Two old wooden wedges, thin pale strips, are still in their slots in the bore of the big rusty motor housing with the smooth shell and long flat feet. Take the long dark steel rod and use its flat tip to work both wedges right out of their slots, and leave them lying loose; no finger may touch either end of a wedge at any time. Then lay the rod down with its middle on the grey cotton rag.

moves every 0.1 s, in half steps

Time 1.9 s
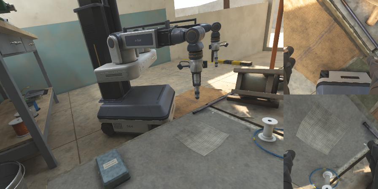C522 R553573421500600500530500595126t500425646i512574647m488574647e535511437 L624576534500600500470500405126t500575645i512426647m488426647e601513543

R500498500 L500498500
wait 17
Lt500499500i500501500m500501500
L495498497500504500500t500491500i500509500m500509500
L488498491497510500500t500488500i500512500m500512500
L480498480497520500500t500489500i500511500m500511500
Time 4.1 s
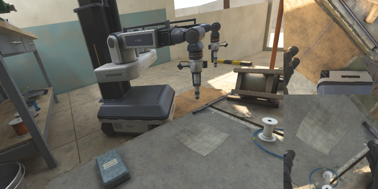C522 R553573421500600500530500595126t500425646i512574647m488574647e535511437 L623576533500600499466499406112t500565646i512436647m488436647e600513543

L472498471496528498500t500492500i500511500m500511500
L466500463494536499500t500493500i500511500m500511500
L463500463494540499500t500494500i500511500m500511500
L462502461494540499500t500494500i500511500m500511500
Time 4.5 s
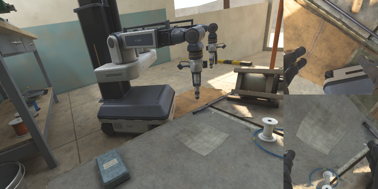C522 R553573421500600500530500595126t500425646i512574647m488574647e535511437 L616576525501600496443497418091t500557646i512449647m488449647e594513539

L462504461494540499500t500494499i500511496m500511496
L463506460493540501500t500493499i500511492m500511492
L463506460493540501500t500492500i500513486m500513486
L465506459493540501500t500491497i500512487m500512487
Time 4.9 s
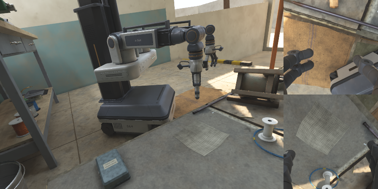C522 R553573421500600500530500595126t500425646i512574647m488574647e535511437 L608578517499600492422494438066t500548645i512465636m488465636e588514534

L465508459494540499500t500491494i500511492m500511492
L468510459494540499500t500491490i500510496m500510496
L466510460494540499500t500487487i500504499m500504499
L465512459493540501500t500489490i500504500m500504500
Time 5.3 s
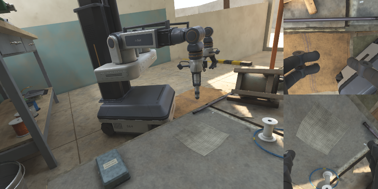C522 R553573421500600500530500595126t500425646i512574647m488574647e535511437 L602580509496599489408492463042t500534633i512475631m488475631e583516529

L468514459493540501500t500491494i500502500m500502500
L469514458494540499500t500494498
L469514458494540499500t500495500
L469516458494540499500t500503501i500502499m500502499
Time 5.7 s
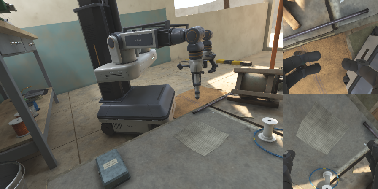C522 R553573421500600500530500595126t500425646i512574647m488574647e535511437 L595584500493599486401492491032t500526630i512476631m488476631e579519523

L469518458493540501500t500498500i500501500m500501500
L469520458493540501500
L471520457493540501500i500499500m500499500
L472522458494540499500
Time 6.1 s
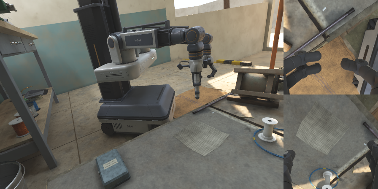C522 R553573421500600500530500595126t500425646i512574647m488574647e535511437 L589588491489598485402492520031t500525630i512477630m488477630e577523517

L472522458494540499500
L472524458494540499500
L473524455493540501500
L474526457493540501500
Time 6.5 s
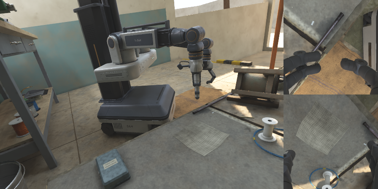C522 R553573421500600500530500595126t500425646i512574647m488574647e535511437 L583594482485598485412493547031t500524630i512476630m488476630e575528509

L475526456494540499500
L475528456494540499500
L474530454494540499500
L475532456493540501500
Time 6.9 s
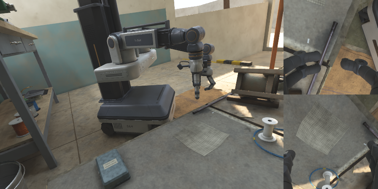C522 R553573421500600500530500595126t500425646i512574647m488574647e535511437 L578600473481597486429496570031t500524630i512476630m488476630e573534500

L477532457493538501500
L479530460494536499500
L480526462494534499500
L486520473494524499500
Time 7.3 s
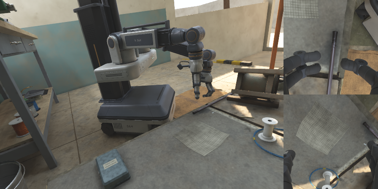C522 R553573421500600500530500595126t500425646i512574647m488574647e535511437 L574607464478597488449499586031t500524630i512476630m488476630e572540491

L491512482497514500500
hold
L499500498500504500500
hold
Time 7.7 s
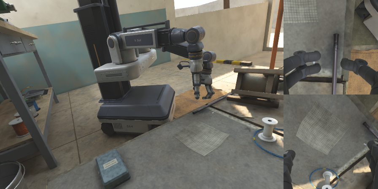C522 R553573421500600500530500595126t500425646i512574647m488574647e535511437 L573608463477597488453500588031t500524630i512476630m488476630e571541489

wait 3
L500496500
L500494500
hold
hold
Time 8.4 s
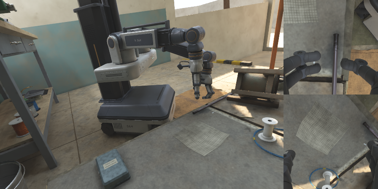C522 R553573421500600500530500595126t500425646i512574647m488574647e535511437 L573608463477597488453500588031t500524630i512476630m488476630e572541489

hold
L516504508500498497500
L537510514502498493500
L554520521505500491500
L563526522507500489500
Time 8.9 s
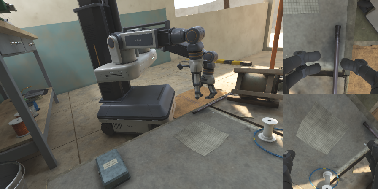C522 R553573421500600500530500595126t500425646i512574647m488574647e535511437 L579610465481598490453500588031t500524630i512476630m488476630e575543490

L564532523507498487500
L564536523506498485500
L557544521508500484500
L549552520509498483500
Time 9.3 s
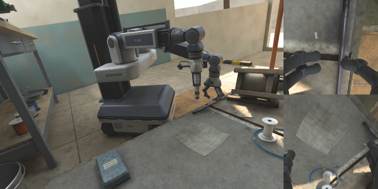C522 R553573421500600500530500595126t500425646i512574647m488574647e535511437 L592618470490599495452500588031t500524630i512476630m488476630e582549491

L534550514509498483500
L520542510509498485500
L508524504505500491500
hold
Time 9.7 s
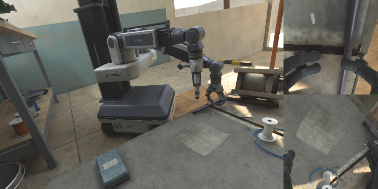C522 R553573421500600500530500595126t500425646i512574647m488574647e535511437 L598627472499600500451499587031t500524630i512476630m488476630e582556489

hold
L500498500
hold
L500504500
L498508501
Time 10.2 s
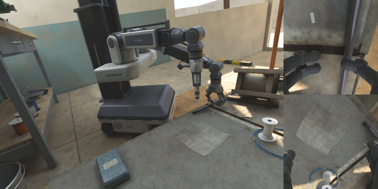C522 R553573421500600500530500595126t500425646i512574647m488574647e535511437 L598628472500600500451500587031t500524630i512476630m488476630e582557489

L500510500
L500508500
L500508500
L500508500
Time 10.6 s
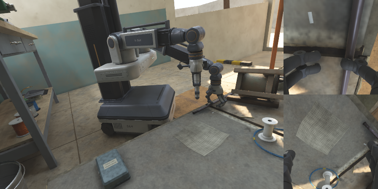C522 R553573421500600500530500595126t500425646i512574647m488574647e535511437 L598630472500600500451500587031t500524629i512476630m488476630e582559489

L500496500
hold
hold
hold
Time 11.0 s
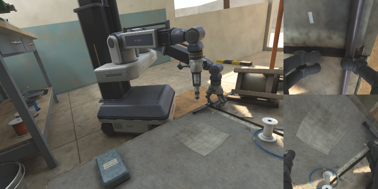C522 R553573421500600500530500595126t500425646i512574647m488574647e535511437 L598630472500600500451500587031t500524629i512476630m488476630e582559489

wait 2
L500498500
L500500500
L498502501
L495504507
L493504513
L492502516
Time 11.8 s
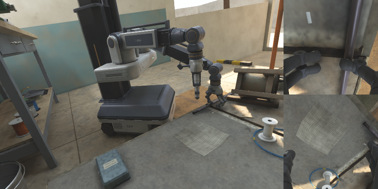C522 R553573421500600500530500595126t500425646i512574647m488574647e535511437 L597630473500600500451500587029t500522628i512476630m488476630e582559490

L491502517t500503502
L491502517
L491504517t500503503
L491504517t500504503
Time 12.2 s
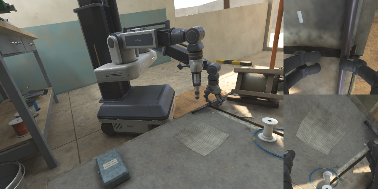C522 R553573421500600500530500595126t500425646i512574647m488574647e535511437 L596630476500600501451499587029t500523628i512476630m488476630e580559493

L491504515t500504503
L491504512t500505504
L495504507
hold
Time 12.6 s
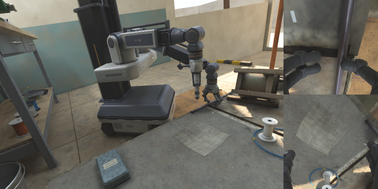C522 R553573421500600500530500595126t500425646i512574647m488574647e535511437 L595630478500600500451500587031t500524628i512476630m488476630e579559495

Lt500504504
L500504503
L506498508497500500500t500504504
L515492516
L525490526
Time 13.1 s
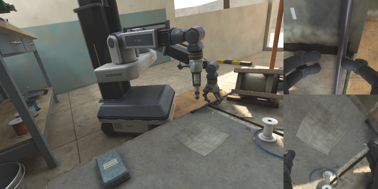C522 R553573421500600500530500595126t500425646i512574647m488574647e535511437 L596629479500600500451500587033t500526631i512476630m488476630e580558496

L533492532498500497500t500501501
L538496536t500498498
L540502535t500497497
L540508535497500500500
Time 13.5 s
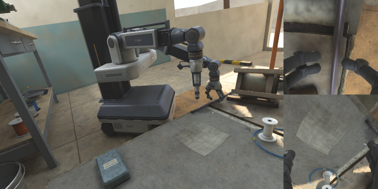C522 R553573421500600500530500595126t500425646i512574647m488574647e535511437 L604629486501600499451502587033t500526631i512476630m488476630e586558502

L536514533
L528518526
L518520516499500498500
L509514508
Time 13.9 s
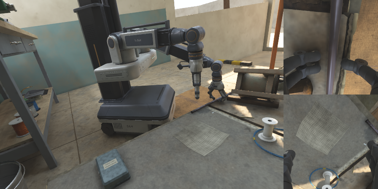C522 R553573421500600500530500595126t500425646i512574647m488574647e535511437 L610633491501600497451503587031t500525630i512476630m488476630e591561507

L502504503
hold
Lt500500501
hold
L500500500
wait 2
Lt500496501i500505500m500505500
hold
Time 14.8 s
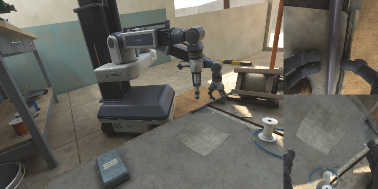C522 R553573421500600500530500595126t500425646i512574647m488574647e535511437 L610633492501600497451503587030t500524629i512477630m488477630e591561508

hold
Lt500497500i500505500m500505500
Lt500497500i500505500m500505500
Lt500501500i500505500m500505500
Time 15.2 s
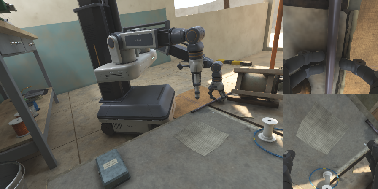C522 R553573421500600500530500595126t500425646i512574647m488574647e535511437 L610633492501600497451503587021t500521629i512483630m488483630e591561508

Li500505500m500505500
Li500505500m500505500
Li500505500m500502500
Lt500496500i500501499m500502499
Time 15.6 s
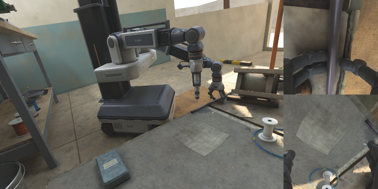C522 R553573421500600500530500595126t500425646i512574647m488574647e535511437 L610633491502600497451503587018t500523629i512488631m488487631e591562507

L498502501t500490497i500505497m500505497
Lt500485493i500509494m500510494
Lt500487493i500510494m500510494
Lt500488495i500511495m500511495
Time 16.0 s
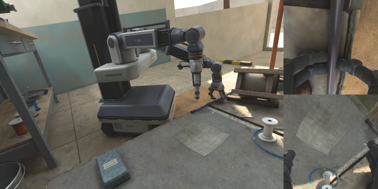C522 R553573421500600500530500595126t500425646i512574647m488574647e535511437 L610634491502600497451504587009t500516627i512489629m488489629e591562508

L500500500t500489495
Li500511495m500512495
L498502501
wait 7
L500492500
L498486501
L500480500
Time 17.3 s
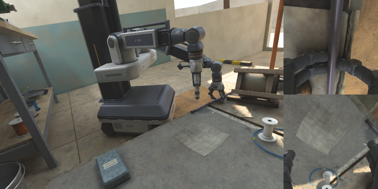C522 R553573421500600500530500595126t500425646i512574647m488574647e535511437 L610633492501600497451503587009t500516628i512490630m488490630e591561508

L500476500
L502480499
L500484500
hold
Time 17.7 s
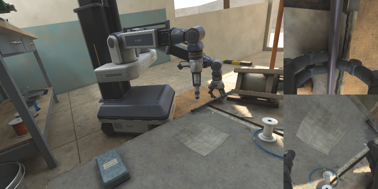C522 R553573421500600500530500595126t500425646i512574647m488574647e535511437 L610631492502600497451504587009t500516628i512490630m488490631e591559508

hold
R503498508499502498500t500504500i500496500m500496500 L496488508497504500500
R510498515500504497500t500512500i500488500m500488500 L490478520497508500500
R520498532501506494500 L482466539496516501500
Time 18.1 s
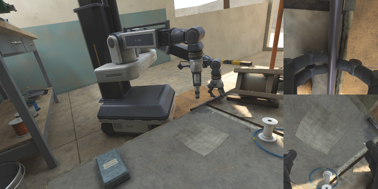C522 R554573422501600500532500595121t500430646i512568647m488568647e535511439 L609629493502600496454505588009t500516628i512490630m488490631e590558510

R530502548500508490500t500510499i500490499m500490499 L473456557493522501500
R543504568500512487500t500507499i500490499m500490499 L467448577491526502500i500512493m500511493
R553508580500512487500t500506500i500489500m500489500 L462446591491530502500
R560510590500512487500t500506500i500488500m500488500 L463450598491530502500
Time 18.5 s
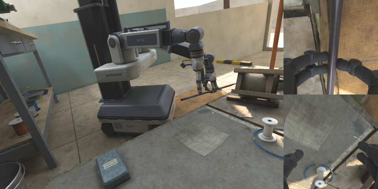C522 R563575434508600500538497592096t500442645i512554646m488554646e538512449 L603620508500600490470509595009t500516628i512490631m488490631e584550526

R563514593500512487500t500506500i500487497m500487497 L463458598490530500500
R564516595501512489500t500508500i500488493m500488493 L466464596491528502500
R564516595501512489500t500508500i500487487m500487487 L466470590491526502500
R558518597501512489500t500509499i500488487m500488487 L470474585491526502500
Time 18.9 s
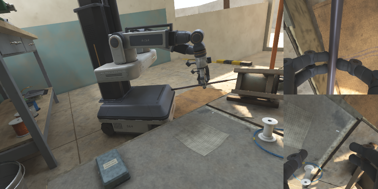C522 R576578453515599498546494589071t500450646i512538640m488538640e544515465 L596614527496599484489516598009t500516628i512490631m488490631e577544546

R552520599501510489500t500509495i500489491m500489491 L470480585493526501500
R546522604501510489500t500509491i500490496m500490496 L470482582494524502500
R540524606501510489500t500510488i500498499m500498499 L471486579494524502500
R533526606501510489500t500512489i500495500m500495500 L472488575493524501500
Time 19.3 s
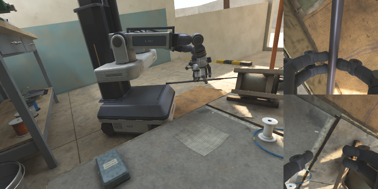C522 R586583474522597497552491585047t500462637i512526631m488526631e549520481 L590611544492597479506522597009t500516628i512490631m488490631e572541562

R528526607501510489500t500510493 L471492573493526501500
R524530608501510489500t500508497 L470494569493526501500
R521532608501510489500t500506499 L469498565491528502500
R520536606501510489500t500495502i500498499m500498499 L471502561491528502500
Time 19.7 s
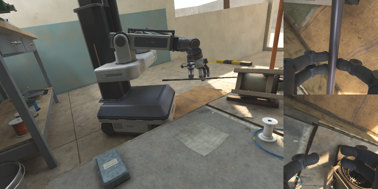C522 R592590496529595495557486581033t500473630i512523631m488523631e550526499 L584611558487596475524528593009t500516628i512490631m488490631e569541575

R520538606501510489500t500502500i500500499m500500499 L470506556493530501500
R519542605503512488500 L471510548493530501500
R518546603503512488500i500501500m500501500 L471514538491532502500
R516550602501512489500 L474520525491534502500
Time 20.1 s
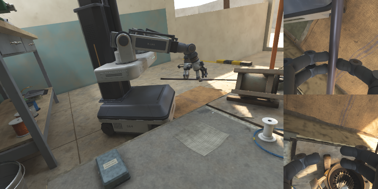C522 R596599518537593493562481576031t500475630i512523630m488523630e551534517 L578614568481594472543534584009t500516628i512490631m488490631e567545584

R517552599501512489500 L473524514491534502500
R512550587501512489500 L476524501491532502500
R507546571501510489500 L479524493491528502500
R503532549501506492500 L486516488493520501500
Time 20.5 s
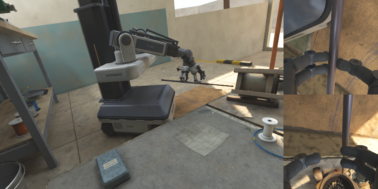C522 R599609536543590490567476570031t500475630i512523630m488523630e552545533 L573620569473592471560540570009t500516628i512491631m488490631e567551585

R499520528502504496500 L491510489496512501500
R500506513 L498500494499506498500
L499496498
hold
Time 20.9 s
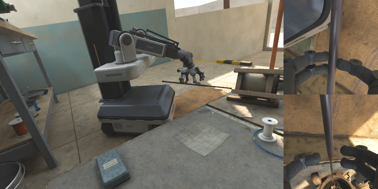C522 R599612540544589490568474569031t500475630i512523630m488523630e552547537 L571622568472591471564541565009t500516628i512491631m488490630e567553584

L500494500
hold
hold
R499496498
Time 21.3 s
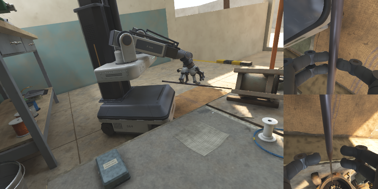C522 R599612540544589490568474569031t500475630i512523630m488523630e552547537 L571622568472591471564541565009t500516628i512491631m488490630e567553584

hold
hold
hold
R503508500501500502500
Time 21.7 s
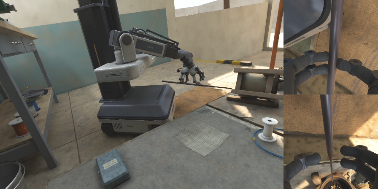C522 R599612540544589490568474569031t500475630i512523630m488523630e552547537 L571622568472591471564541565009t500516628i512491631m488490630e567553584

R504520502504498505500
R504528505508498507500
R504528505508500507500
R504526505508500507500
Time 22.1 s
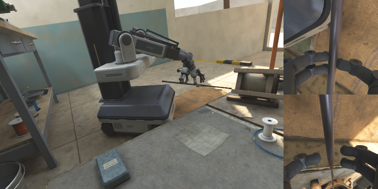C522 R600617540541591494568474569031t500475630i512523630m488523630e555551536 L571622568472591471564541565009t500516628i512491631m488490630e567553584

R504524505508498507500
R502516503
R500504500501500502500
hold
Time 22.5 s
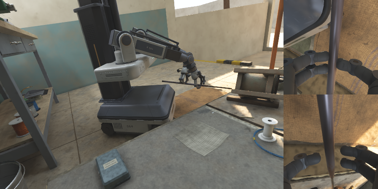C522 R601621541538592497568474568031t500475630i512523630m488523630e557554535 L571622568472591471564541565009t500516628i512491631m488490630e567553584

hold
R500502500t500504499i500496500m500496500
R500504500t500505499
Ri500495500m500495500
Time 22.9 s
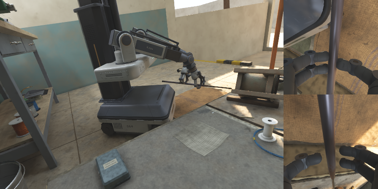C522 R601622541538593497569474568025t500478629i512521630m488521630e557554535 L571622568472591471564541565009t500516628i512491631m488490630e567553584

Rt500503500i500495500m500495500
Rt500502500i500495500m500495500
Rt500503500i500495500m500495500
Rt500503500i500495500m500495500
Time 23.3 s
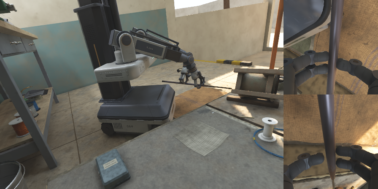C522 R601622541538593497569474568017t500481629i512515630m488515630e557554535 L571622568472591471564541565009t500516628i512491631m488490630e567553584

Rt500504500i500495500m500495500
Rt500504500i500495500m500495500
Rt500499500i500500501m500499500
Rt500504497i500497498m500496498
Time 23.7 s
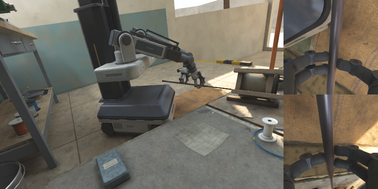C522 R601622541538593497569474568011t500483630i512512631m488512631e557554535 L571622568472591471564541565009t500516628i512491631m488490631e567553584

R500498500t500510493i500492495m500492495
Rt500514491i500489493m500489493
hold
Rt500514492i500489494m500489494
Rt500513493
L502494499
